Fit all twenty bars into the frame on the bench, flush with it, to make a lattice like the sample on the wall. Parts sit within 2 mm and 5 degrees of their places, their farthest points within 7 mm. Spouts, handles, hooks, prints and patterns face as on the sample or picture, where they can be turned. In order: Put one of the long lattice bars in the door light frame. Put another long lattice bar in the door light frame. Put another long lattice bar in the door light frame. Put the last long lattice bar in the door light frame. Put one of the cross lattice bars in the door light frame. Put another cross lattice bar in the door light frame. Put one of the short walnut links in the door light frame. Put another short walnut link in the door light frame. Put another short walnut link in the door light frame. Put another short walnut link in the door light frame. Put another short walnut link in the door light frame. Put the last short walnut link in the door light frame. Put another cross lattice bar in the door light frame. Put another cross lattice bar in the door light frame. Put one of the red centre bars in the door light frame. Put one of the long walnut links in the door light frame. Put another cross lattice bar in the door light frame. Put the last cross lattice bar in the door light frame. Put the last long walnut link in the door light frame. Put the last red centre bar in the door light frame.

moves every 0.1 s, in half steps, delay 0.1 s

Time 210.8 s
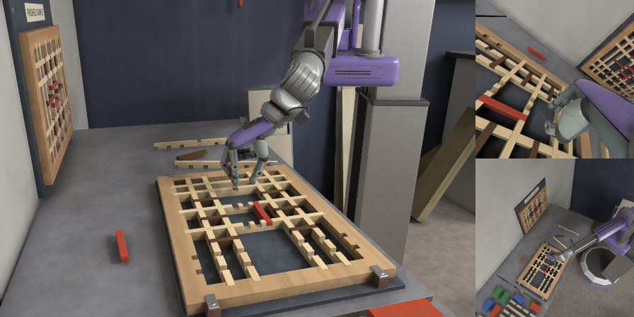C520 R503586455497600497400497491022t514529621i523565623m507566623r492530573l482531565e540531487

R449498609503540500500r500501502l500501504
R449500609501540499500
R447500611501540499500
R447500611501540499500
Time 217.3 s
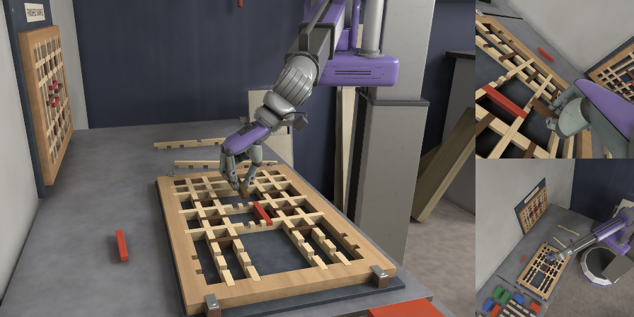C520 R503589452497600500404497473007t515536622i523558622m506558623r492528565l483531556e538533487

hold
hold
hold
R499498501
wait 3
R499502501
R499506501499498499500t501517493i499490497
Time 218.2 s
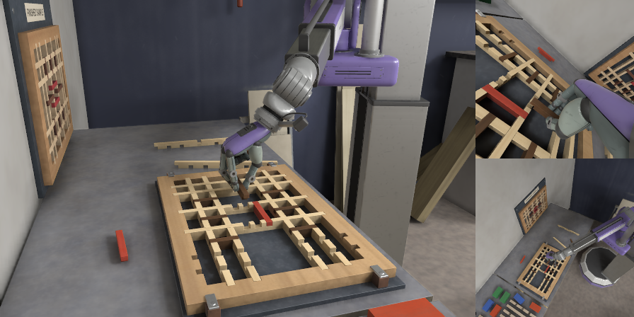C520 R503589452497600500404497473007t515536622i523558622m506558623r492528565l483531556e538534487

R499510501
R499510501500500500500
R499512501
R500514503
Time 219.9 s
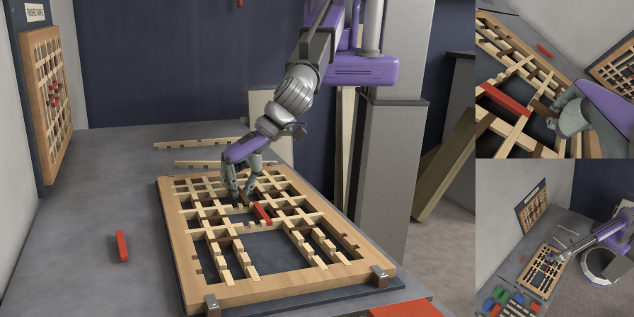C520 R502594452496600498403496477006t514536622i522557622m510557622r492528564l483531556e538538487

hold
hold
Rt506530485m503482491
hold
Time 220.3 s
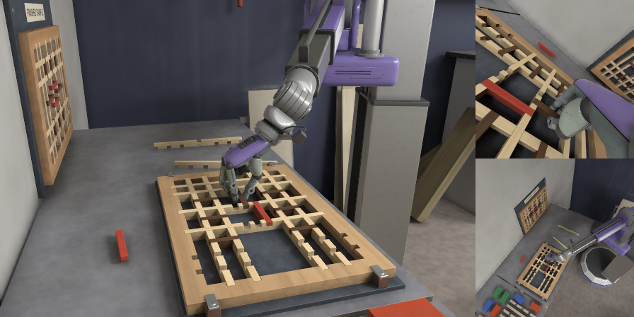C520 R503596452497600497403496477006t513537621i521558622m501558623r492528564l483531556e538540487

R500504503t503516494i500491498m502490496r500500499
R501500501t499500500i499500500m496499500r500500501
R500498500t499500500i499500500m495500500r499500500
Rt499500499i500501500m497500499r500500499
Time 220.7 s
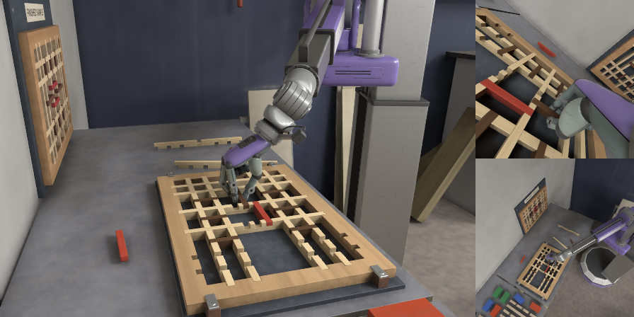C520 R503596452497600497403496477007t514537621i521558622m505559623r492528565l483531556e538540487

R500498503t500501499i500499500r500500499
Rt500501499i501500500r501500500
Rt500497500i500503500m500503500r500500502l500500502
Rt500496500i500504500
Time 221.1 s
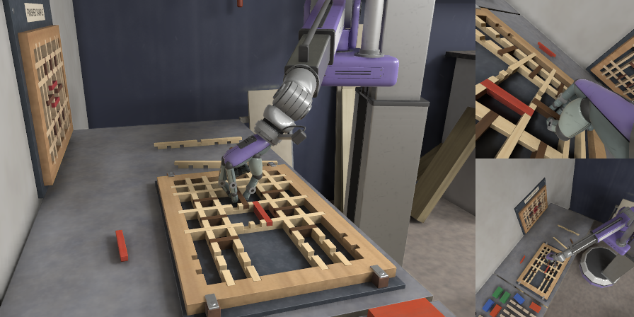C520 R503596452497600497403497477010t513535621i521560622m500560623r493528565l483531557e538540487

Ri500503500m501503500
Rt501499500i501501500m503501500r499501504l500500506
R499486501t502500501i502500500r499501506
R500464503m504500500l500500506
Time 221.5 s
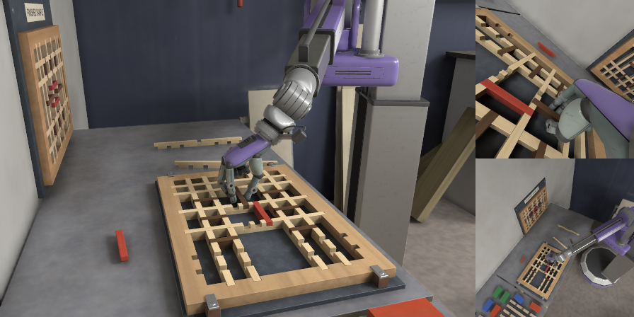C520 R503596452497600497403497477017t513531621i521563623m502563623r492529570l483531561e538540487

R499450513499494501500r500501503l499501507
R496452530500480500500i501500500r500501503
R492466545500468500500t500498500i501503500m501503500r500501503l500502505
R491480558501462499500r500501502l500501502
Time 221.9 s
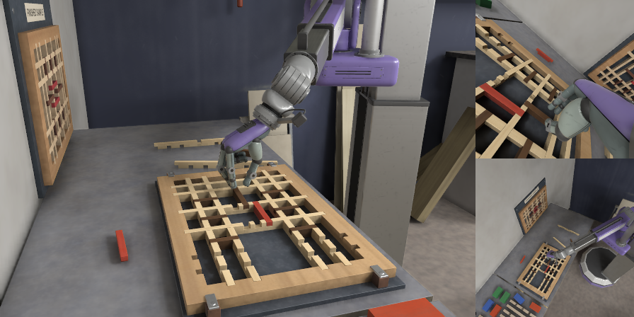C520 R502587456497600497405496469017t515532622i523563623m506564623r492530576l482531568e538533491

R491492561500460500500r500501502l500501502
R489496562500460500500t501499500
R489498562501460499500
R491498561501458499500l500500501
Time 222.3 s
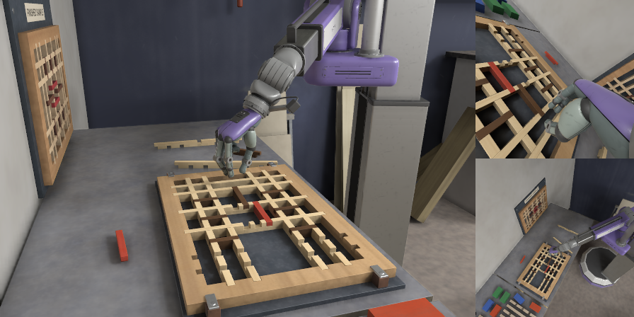C520 R500586467498600497417497444022t515530622i524566623m506566623r492531578l482532570e533531508

R491498561501458499500
R491498561500458500500
R489498562500458500500
R491500561501460501500
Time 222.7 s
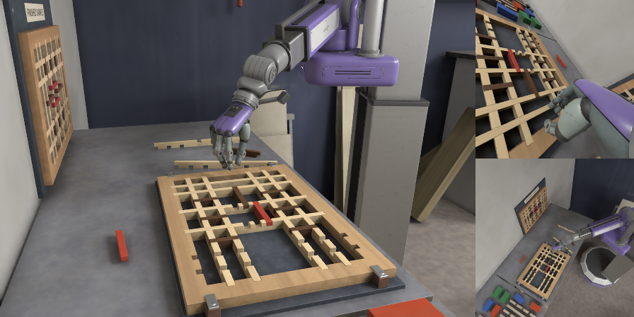C520 R499585479499600497436497423022t515529622i524566623m506566623r492531578l482532570e527530524

R489500562503458500500
R491500561503458500500
R491498561501458499500
R492498559501458499500
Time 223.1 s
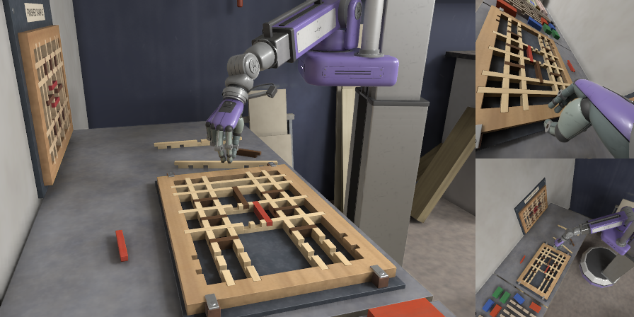C520 R497586490500600498457498410022t515529622i524566623m506566623r492531578l482532570e520529537

R491500561503458500500
R489504559501458501500
R491508558501462501500
R492514551501466501500
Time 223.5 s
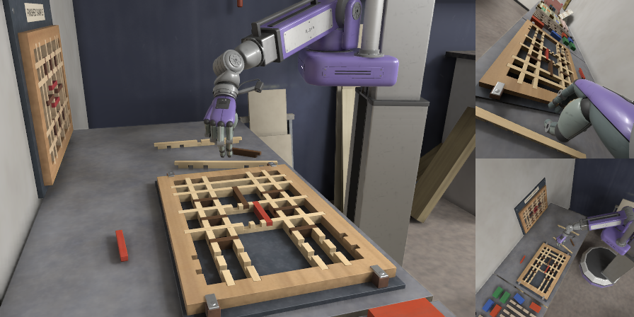C520 R495586503500600499488499401022t515529622i524566623m506566623r492531578l482532570e513529548

R495520540503474500500
R496526527501482499500
R499524516501490499500
hold
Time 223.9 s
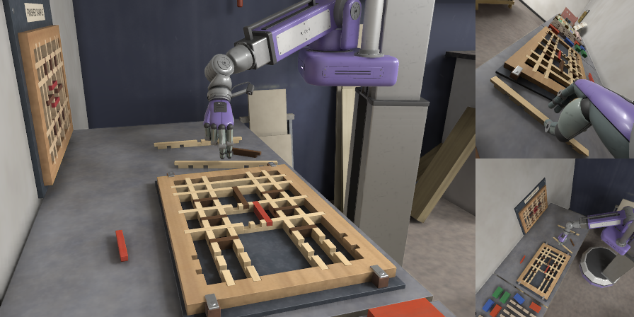C520 R494590509500600500503500400022t515529622i524566623m506566623r492531578l482532570e507532553

hold
hold
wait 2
R500514500
R499528501t500502500m500497500
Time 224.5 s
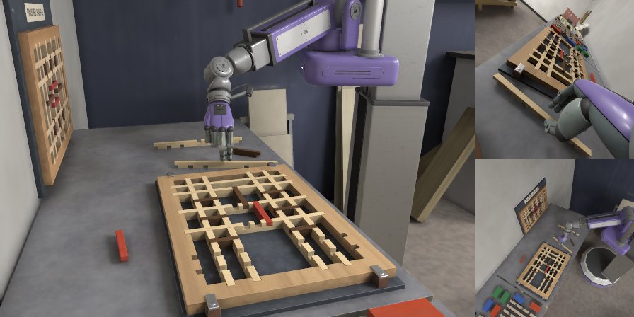C520 R494592510500600500505500400022t515529622i524566623m506566623r492531578l482532570e507534554

R500528503t500505500i500496500m500494500
R500518503m500494500
R501508501t500505500i500495500m500494500
Rt500504500i500495499m500494500
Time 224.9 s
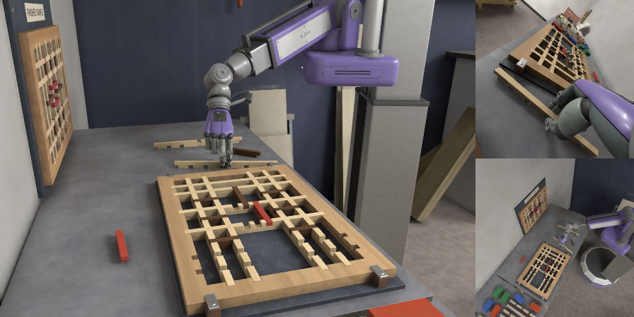C520 R494597510500600500505500400014t515533622i524563623m506561623r492531578l482532570e507538553

Rt500504500i500495499m500494500
Rt500499500m500499499
Rt500505498i499501500m500497498r500500499
Rt501510496i499499500m500495497r500499497l501500498
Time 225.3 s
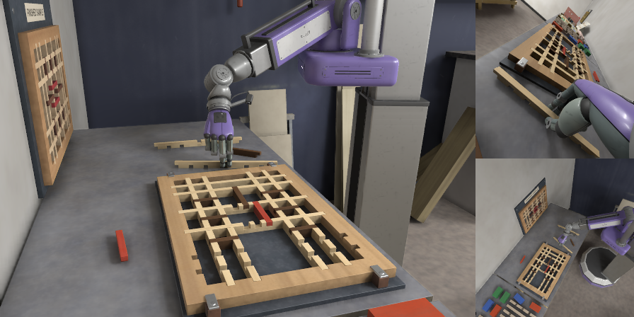C520 R494597510500600500505500400009t515534623i524559622m506558624r492531578l482532570e507538553

Rt501514495i499497499m500493497r500499496l502499496
Rt501512496r500499496
Ri499495499m499492497r500499496l502499496
Rr500499496l502499496
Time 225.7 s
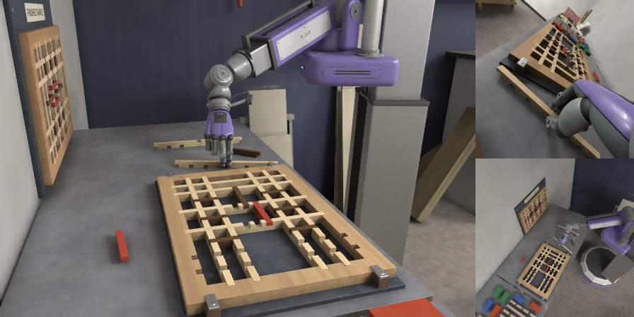C520 R494597510500600500505500400008t516536622i523560622m507558623r492531576l483531568e507538553

Rr500499496l501499496
Rr500499496l501499496
Ri500496499m500493497r500499496
R500488503r500499496l500500497
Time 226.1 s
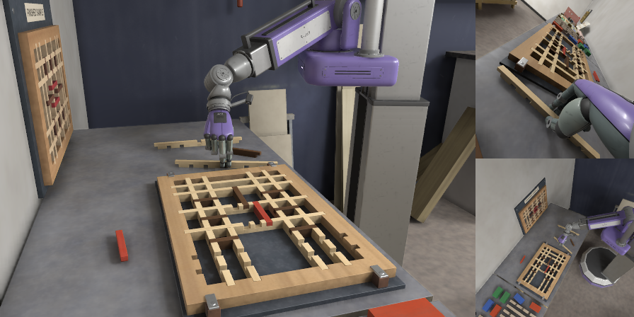C520 R494597510500600500505500400008t516536622i523559622m506557623r492529571l484530562e507538553

R500472503r500499496
R501454501
R500440500r500500496l500501499
R500442500
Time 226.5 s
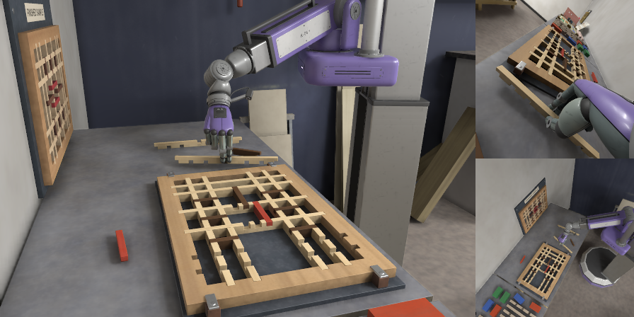C520 R494592510500600500505500400008t516536622i524559622m506557623r492528567l483530559e507534554

R499450501
R500470503
R501486501
Rt500512496r499501498l501500500
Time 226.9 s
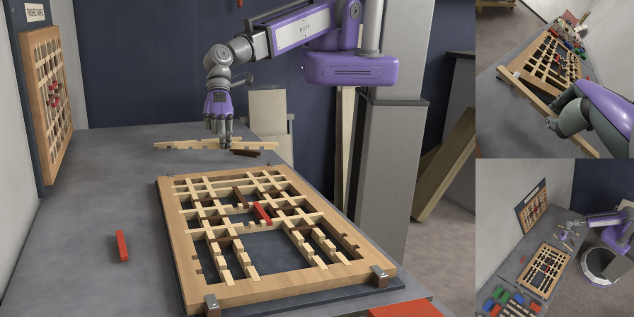C520 R494583510500600500505500400008t516536622i524559622m506557623r492528565l483531557e507527554

hold
hold
R500498503 B499501500
B497506500
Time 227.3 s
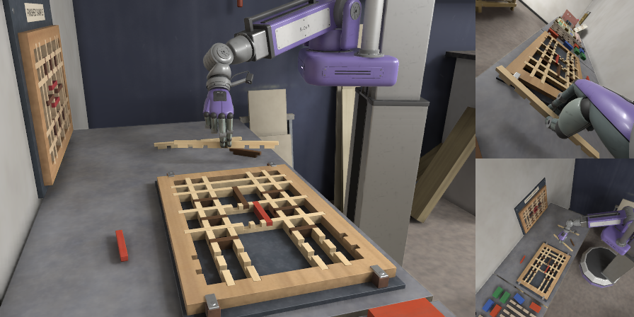C520 R494583510500600500505500400008t516536622i524559622m506557623r492529564l483531557e507527554

B493512500
B488519500
B484524500
B481530500
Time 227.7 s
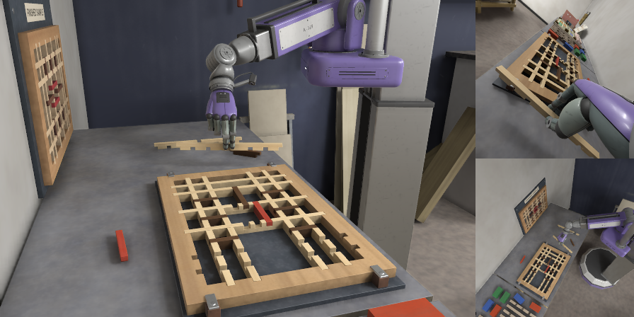C520 R497583504500600500505500400008t516536622i524559622m506557623r492529564l483531557e510527549

B478535500
B474540500
B472543500
B470547501
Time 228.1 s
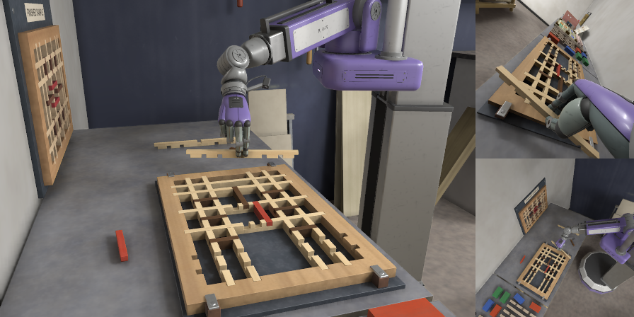C520 R506583489500600500505500400008t516536622i524559622m506557623r492529564l483531557e518527535

B468550501
B467551500
B467552500
B467552500
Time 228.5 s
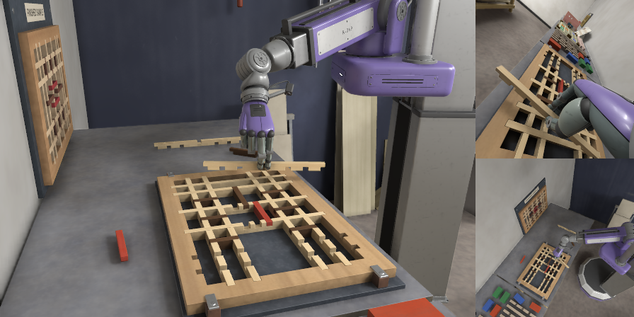C520 R518583467500600500505500400008t516536622i524559622m506557623r492529564l483531557e530527514

B467552500
B467551500
B469548501
B472544501
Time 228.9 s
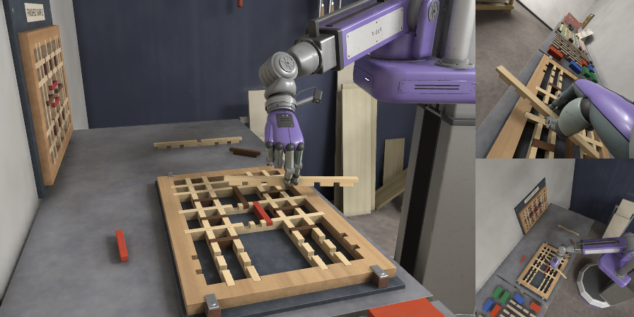C520 R530583445500600500505500400008t516536622i524559622m506557623r492529564l483531557e542527492

B474541500
B476537500
B479532500
B483527500
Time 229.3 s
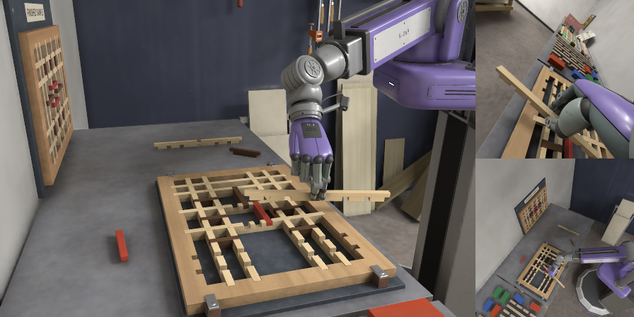C520 R540583428500600500505500400008t516536622i524559622m506557623r492529564l483531557e552526474

B487520500
B491514500
B495508500
hold
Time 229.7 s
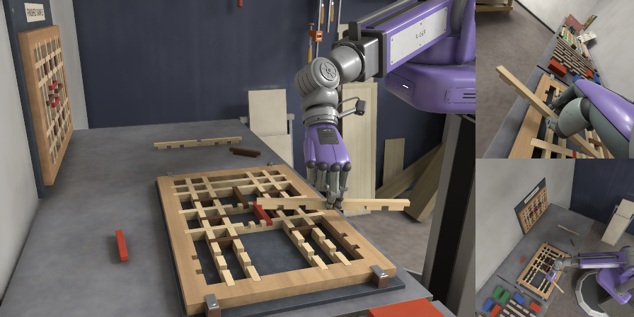C520 R545583420500600500505500400008t516536622i524559622m506557623r492529564l483531557e557526465

hold
hold
hold
hold
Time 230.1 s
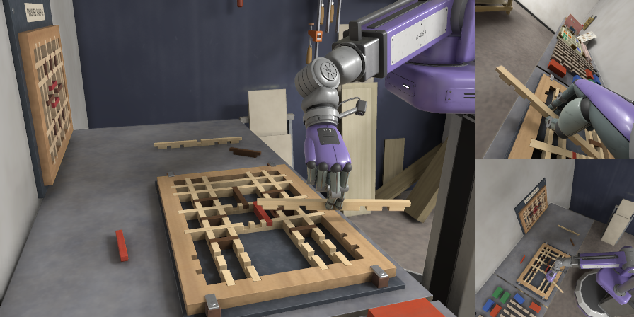C520 R545583420500600500505500400008t516536622i524559622m506557623r492529564l483531557e558526464

R489498489500496500500t500517493i499494498m499490495
R473498473500490500500t501518492
R459498456497486500500t501519492i499492498m499489495
R450498448497482500500
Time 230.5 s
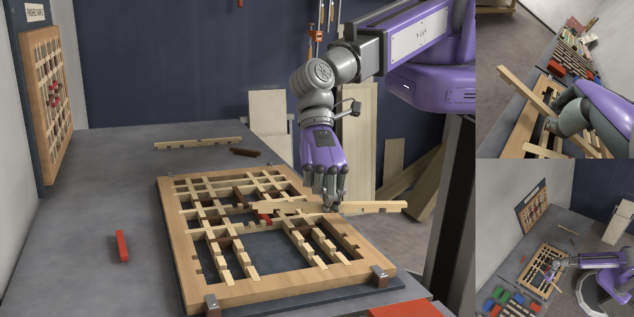C520 R541583416500600500509500400007t515536622i524559622m506557623r492529564l483531557e555527461

R442498440497480500500t501518493
R436500434497478500500
R436502431497478500500
R437504433497478500500
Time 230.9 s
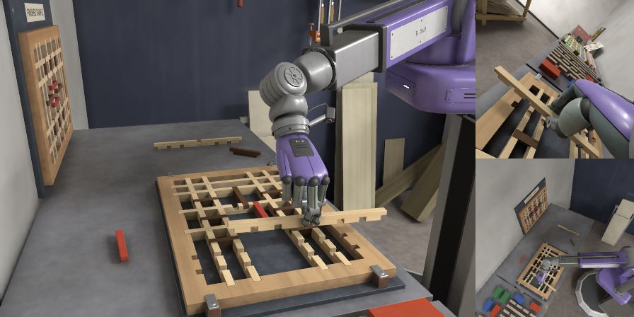C520 R531583405501600499521499402007t515536622i524559622m506557623r492529564l483531557e540528449

R444508440497480500500
R457516455497484500500
R474524475497490500500
R491526492
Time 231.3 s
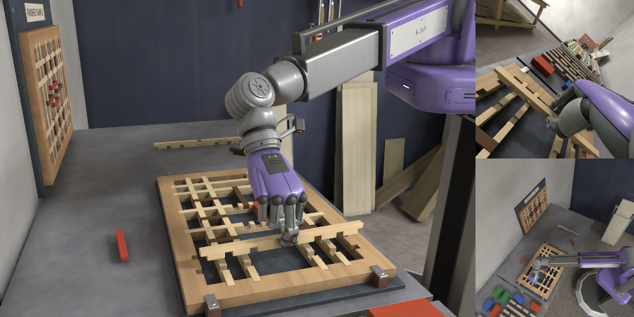C520 R519586392501600497536497407007t515536622i524558622m506557623r492529564l483531557e525530436

R500516500499500501500
R501506501
hold
hold
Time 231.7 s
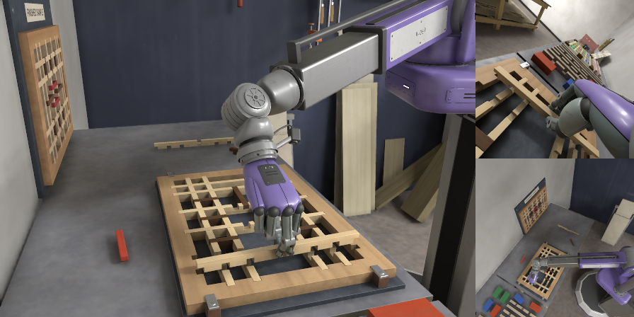C520 R518589392501600497536497407007t515536622i524558622m506557623r492529564l483531557e523534434

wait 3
R503496503
hold
hold
R501498501
hold
hold
R500500503500504500500
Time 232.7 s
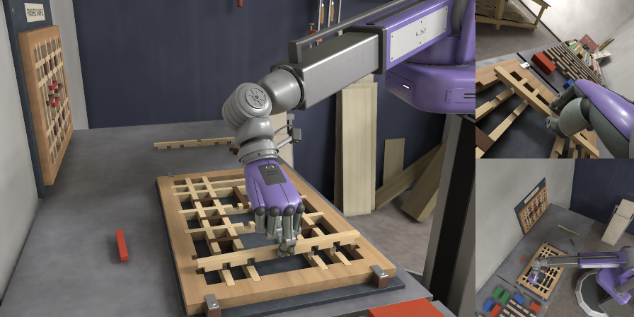C520 R519589392501600497536497407007t515536622i524558622m506557623r492529564l483531557e523534434

R500502503499508501500
R500504503499508501500
R501504501
R501506501
